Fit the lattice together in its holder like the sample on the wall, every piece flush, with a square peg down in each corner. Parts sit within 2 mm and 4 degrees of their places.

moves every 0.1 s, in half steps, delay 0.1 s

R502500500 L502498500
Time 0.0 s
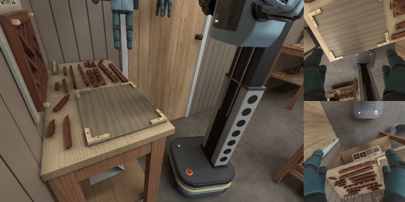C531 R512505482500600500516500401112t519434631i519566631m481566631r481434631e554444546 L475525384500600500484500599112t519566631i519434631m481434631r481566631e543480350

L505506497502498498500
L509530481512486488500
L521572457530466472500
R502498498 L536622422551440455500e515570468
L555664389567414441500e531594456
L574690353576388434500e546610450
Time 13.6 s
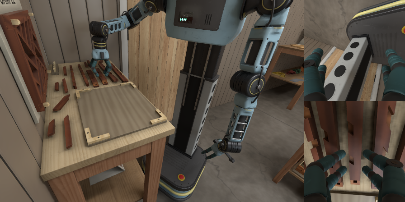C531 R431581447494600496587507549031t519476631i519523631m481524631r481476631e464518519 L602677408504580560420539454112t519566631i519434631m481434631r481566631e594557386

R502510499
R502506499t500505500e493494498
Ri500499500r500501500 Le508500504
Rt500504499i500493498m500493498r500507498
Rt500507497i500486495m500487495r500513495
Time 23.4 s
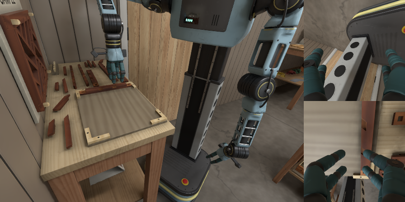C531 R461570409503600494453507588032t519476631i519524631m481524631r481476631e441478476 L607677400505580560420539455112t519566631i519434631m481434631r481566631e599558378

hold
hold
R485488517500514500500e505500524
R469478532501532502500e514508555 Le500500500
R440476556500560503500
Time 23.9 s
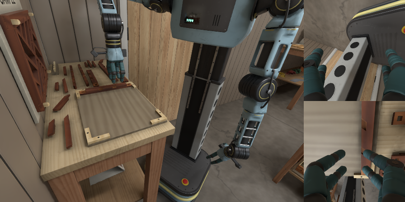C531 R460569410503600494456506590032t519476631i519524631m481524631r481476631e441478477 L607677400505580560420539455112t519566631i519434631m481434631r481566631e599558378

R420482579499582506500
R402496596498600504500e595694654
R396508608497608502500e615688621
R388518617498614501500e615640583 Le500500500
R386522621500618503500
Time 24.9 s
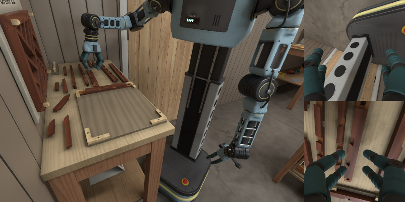C531 R419574448490599492579512560032t519476631i519524631m481524631r481476631e472520512 L607677400505580560420539455112t519566631i519434631m481434631r481566631e599558378

R481516522500522503500
hold
hold
hold
R503512498
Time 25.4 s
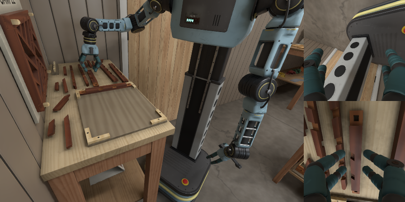C531 R415577452488599493586514548032t519476631i519524631m481524631r481476631e474522512 L607677400505580560420539455112t519566631i519434631m481434631r481566631e599558378

R503524498
R503532498
R504532499
R504526499
R503520500t500506500i500495500m500495500r500505500
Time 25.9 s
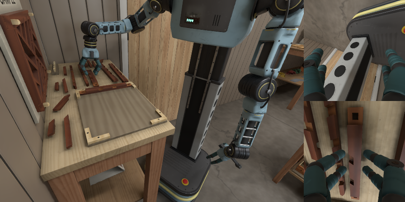C531 R415582452488599493586514548032t519476631i519524631m481524631r481476631e474522512 L607677400505580560420539455112t519566631i519434631m481434631r481566631e599558378

hold
R503506500t500506500m500495500r500505500
Rt500506500i500495500m500495500r500505500
Rt500503499i500498499m500497499r500503499
Rt500507497i500491497m500492497r500509497
Rt500510496i500485495m500486495r500515495
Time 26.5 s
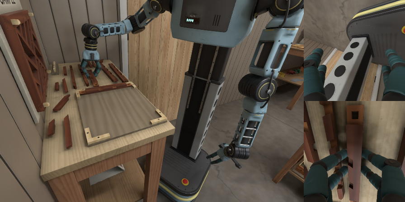C531 R415584452488599493586514548022t519481631i519520631m481520631r481481631e474523511 L607677400505580560420539455112t519566631i519434631m481434631r481566631e599558378

R503494500t500512496i500483494m500483494r500516494
R503484500t500511496m500484494
R500472500
R502464499
R502462499
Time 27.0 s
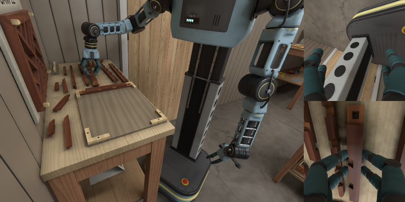C531 R415582452488599493586514548021t519483631i519520631m481519631r481482631e474522512 L607677400505580560420539455112t519566631i519434631m481434631r481566631e599558378

R503468500
R502478499
hold
hold
hold
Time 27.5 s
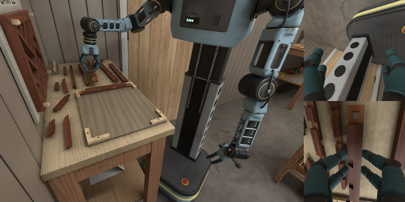C531 R415577452488599493586514548021t519483631i519520631m481519631r481482631e474522512 L607677400505580560420539455112t519566631i519434631m481434631r481566631e599558378

hold
R515486486500508500500
R530476467500518500500
R556472432500534500500
R578476402500546500500
R594484380499556498500
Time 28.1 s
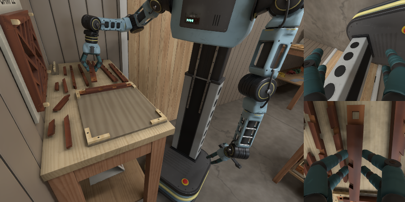C531 R421574445487599495592514538021t519483631i519520631m481519631r481482631e472522511 L607677400505580560420539455112t519566631i519434631m481434631r481566631e599558378

R604490370497560500500
R607496367496562498500
R608498364498562497500
R606498363498562497500e454556364
R608496359498562497500e461554348 Le500500500
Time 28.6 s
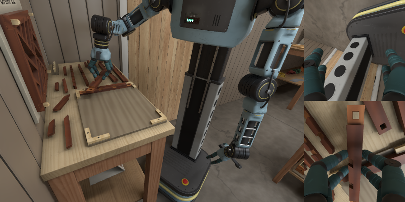C531 R441573419487599500599513496021t519483631i519520631m481519631r481482631e460525497 L607677400505580560420539455112t519566631i519434631m481434631r481566631e599558378

R609494356496562498500e470540336
R607494354497562500500e480528329
R607496354497560500500e490512326
R607496354499560498500e500494326
R606496353496562498500e517484328
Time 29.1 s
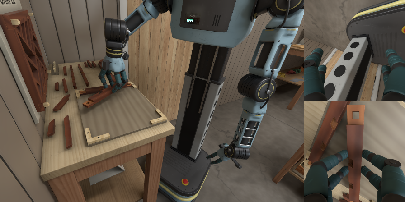C531 R463573389488599506587513453021t519483631i519520631m481519631r481482631e454534463 L607677400505580560420539455112t519566631i519434631m481434631r481566631e598558378

R605498354496562498500e543488333
R602502354497562500500
R598510362497558500500
R582518387497548500500
R561524418497536500500
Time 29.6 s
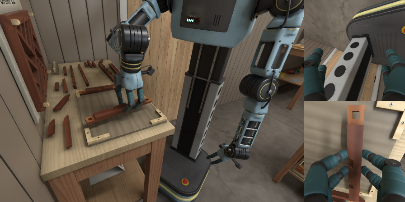C531 R485574358492599511557513419021t519483631i519520631m481519631r481482631e467532424 L607677399505580560420539455112t519566631i519434631m481434631r481566631e600558379

R536518455
R517510479
hold
hold
R501500502497500500500
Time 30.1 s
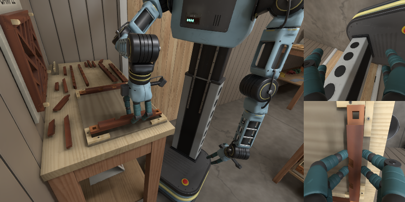C531 R489577351493599510549512414021t519483631i519520631m481519631r481482631e472532419 L607677400505580560420539455112t519566631i519434631m481434631r481566631e600558379

hold
hold
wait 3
R498500504
hold
hold
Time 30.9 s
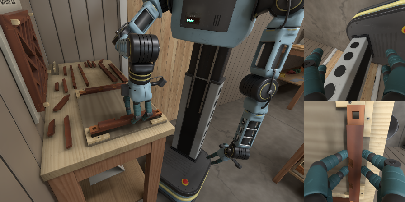C531 R489577351493599509549512414021t519483631i519520631m481519631r481482631e472532419 L607677400505580560420539455112t519566631i519434631m481434631r481566631e600558379

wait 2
R501500504500500497500
R502502506501500494500
R502506506502500493500
R502508506502500493500
R501510504
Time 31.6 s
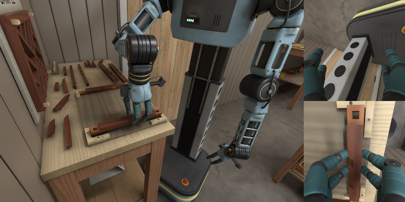C531 R489577352496599510550511414021t519483631i519520631m481519631r481482631e472532420 L607677400505580560420539455112t519566631i519434631m481434631r481566631e600558379

R500510503
R497508500t500509497m500484494
R496506498
R497506500498500504500
R498510501496500505500
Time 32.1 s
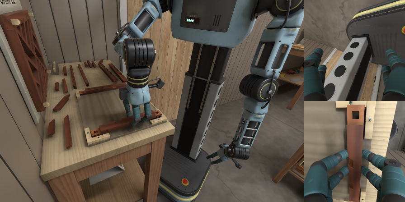C531 R489580352498599511550511414021t519483631i519520631m481519631r481482631e472533420 L607677400505580560420539455112t519566631i519434631m481434631r481566631e600558379

R503512500496500505500
R504510499496500505500
R503508498
hold
R501502502
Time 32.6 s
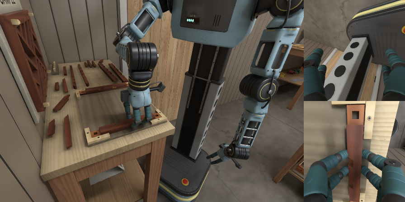C531 R489582351494599509549511414021t519483631i519520631m481519631r481482631e473533420 L607677400505580560420539455112t519566631i519434631m481434631r481566631e600558379

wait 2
Rt500505498i500491497m500492497r500508497
Rt500500501i500501500m500501500r500501500
Rt500498500i500502500m500502500r500498500
Rt500496500i500504500m500504500r500496500
Ri500504500m500504500r500496500
Rt500497500i500503500m500503500
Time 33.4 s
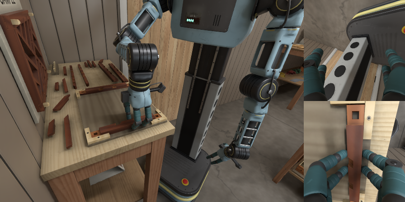C531 R489582351494599509549511414028t519479631i519523631m481523631r481478631e473533420 L607677400505580560420539455112t519566631i519434631m481434631r481566631e600558379

Rt500497500i500501500m500501500
Rr500499500
R501490502r500499500
R501474502
R496462511500496500500t500501500i500499500
R488458527500490497500
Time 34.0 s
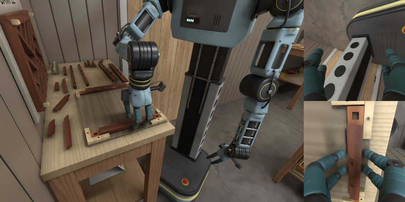C531 R489580351494599509549511414032t519476631i519524631m481524631r481476631e472533420 L607677400505580560420539455112t519566631i519434631m481434631r481566631e600558379

R474464558500478497500
R456470594501464494500
R441478624501452494500
R433486642502446493500
R431494649502442493500
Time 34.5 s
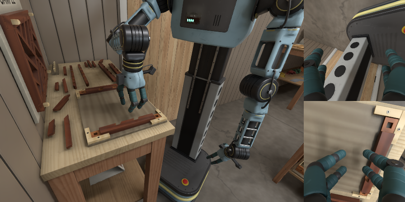C531 R480573369495600506570508429030t519477631i519524631m481524631r481476631e459533437 L607677400505580560420539455112t519566631i519434631m481434631r481566631e600558379

R431496649502442493500
R431498649501442494500
R432498651502442496500
R430498652502442496500
R432498651502442496500
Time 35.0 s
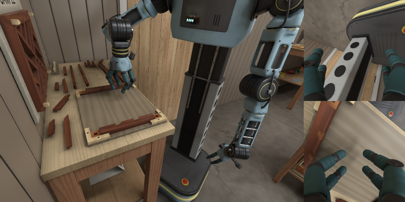C531 R467573397496600504591505459030t519477631i519523631m481524631r481476631e449527464 L607677400505580560420539455112t519566631i519434631m481434631r481566631e600558379

R432496651501442494500
R432496651501440494500
R432494651501440494500
R432494648500442497500
R432494648500442497500
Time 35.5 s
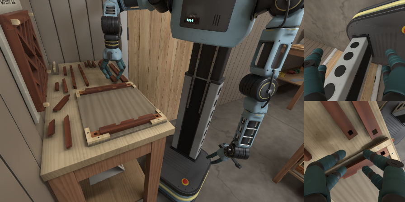C531 R453573427498600503600502500030t519477631i519523631m481524631r481476631e448496495 L607677400505580560420539455112t519566631i519434631m481434631r481566631e600558379

R432494648499442498500
R431496646498444497500e568374526
R431502644496444498500e561412521 Le493500498
R439512628497450500500
R453522599498460501500
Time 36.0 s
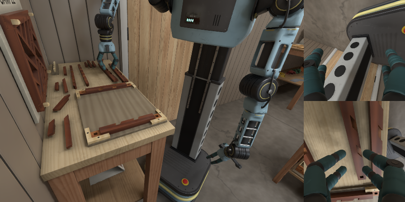C531 R438573460500600500591500542030t519477631i519523631m481524631r481476631e462461505 L607677400505580560420539455112t519566631i519434631m481434631r481566631e599558378

R470522566501472502500
R486514534
hold
hold
hold
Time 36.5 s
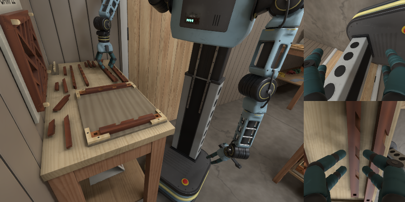C531 R433576468500600500585500553030t519477631i519523631m481524631r481476631e463461505 L607677400505580560420539455112t519566631i519434631m481434631r481566631e599558378

R503498500500500500500
hold
hold
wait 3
R503498498
R505498496
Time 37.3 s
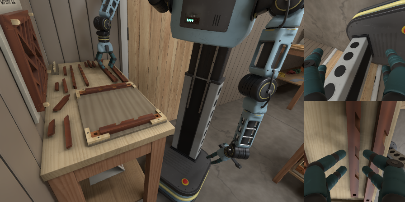C531 R433576468500600500585500553030t519477631i519523631m481524631r481476631e463461505 L607677400505580560420539455112t519566631i519434631m481434631r481566631e599558378

hold
hold
hold
hold
R498514501
R498526504
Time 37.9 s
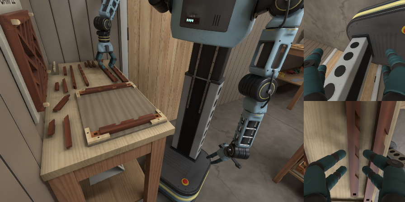C531 R434576468500600500585500553030t519477631i519523631m481524631r481476631e463461505 L607677400505580560420539455112t519566631i519434631m481434631r481566631e599558378

R498536504
R501534502
R500526500500500500500
R503518500t500505500i500496500m500495500r500505500
R503510500
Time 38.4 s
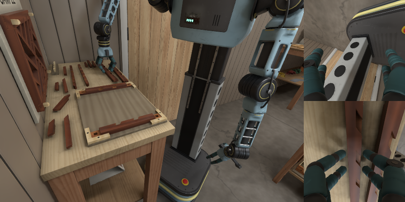C531 R433583468500600500585500553030t519477631i519523631m481524631r481476631e460465505 L607677400505580560420539455112t519566631i519434631m481434631r481566631e599558378

R503506500t500505500i500496500
Rt500499500i500496500m500496500r500505500
Rt500499500i500501500m500501500r500505500
Rt500504499i500495499m500495499r500505499
Rt500509497i500489496m500488496r500511496
R502492499t500512496i500483494m500483494r500516493
R503484500m500483494
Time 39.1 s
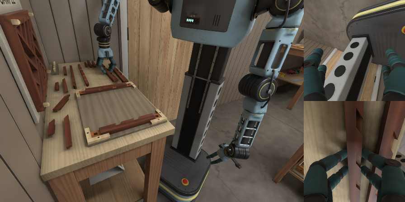C531 R433584468500600500585500553021t519482631i519519631m481519631r481482631e459466504 L607677400505580560420539455112t519566631i519434631m481434631r481566631e599558378

R502472499
R503464500
R503462500
R503466500
R502478499
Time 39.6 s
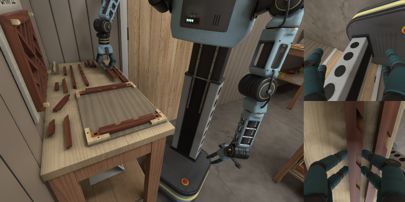C531 R433578468500600500585500553021t519482630i519519631m481519631r481482631e461463505 L607677400505580560420539455112t519566631i519434631m481434631r481566631e599558378

hold
hold
hold
R504486482
R505474458
R509470417500502500500
